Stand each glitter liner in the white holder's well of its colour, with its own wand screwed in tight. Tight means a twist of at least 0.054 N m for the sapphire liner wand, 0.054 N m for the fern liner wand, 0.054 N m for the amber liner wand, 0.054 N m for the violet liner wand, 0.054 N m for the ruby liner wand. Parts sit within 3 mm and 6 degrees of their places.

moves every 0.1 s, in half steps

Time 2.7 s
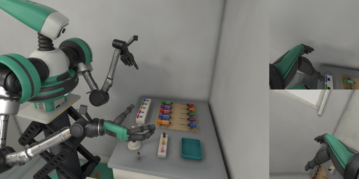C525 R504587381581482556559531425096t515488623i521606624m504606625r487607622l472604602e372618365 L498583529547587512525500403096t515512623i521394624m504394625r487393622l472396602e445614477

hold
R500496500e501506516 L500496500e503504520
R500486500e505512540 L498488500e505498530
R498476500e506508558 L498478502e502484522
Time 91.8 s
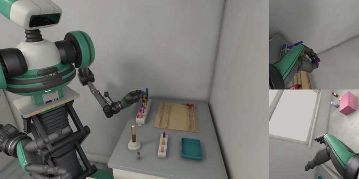C525 R455576332597482515520531407096t515488623i521606624m504606625r487607622l472604602e345616397 L507613482592468476476503403011t516467625i524442626m506442625r490457556l478458551e414602530

hold
hold
hold
L500510500
L500524500
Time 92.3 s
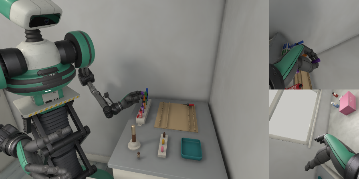C525 R455576332597482515520531407096t515488623i521606624m504606625r487607622l472604602e345616397 L507615482592468476476503403011t516467625i524442626m506442625r490457556l478458551e415602530

L500538500
L500542500
L500536500
L500524500
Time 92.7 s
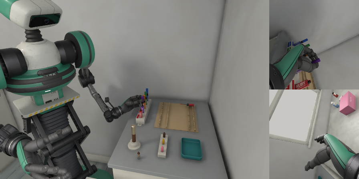C525 R455576332597482515520531407096t515488623i521606624m504606625r487607622l472604602e345616397 L507622482592468476476503403011t516467625i524442626m506442625r490457556l478458551e415604527

L500510500
hold
L500500500
Lt501487496m500505498
hold
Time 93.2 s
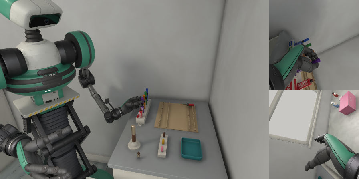C525 R455576332597482515520531407096t515488623i521606624m504606625r487607622l472604602e345616397 L507624482592468476476503403011t515467625i524442626m506442625r490457556l478458551e416605526

L500500500
L500502500502500500500
L500506500
L500508500
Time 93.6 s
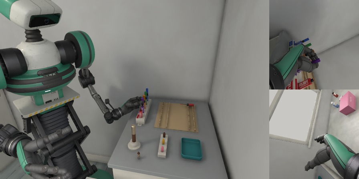C525 R455576332597482515520531407096t515488623i521606624m504606625r487607622l472604602e345616397 L507624482592468476476503403011t515467625i524442626m506442625r490457556l478458551e416605526

L500508500
hold
hold
hold
L500502500
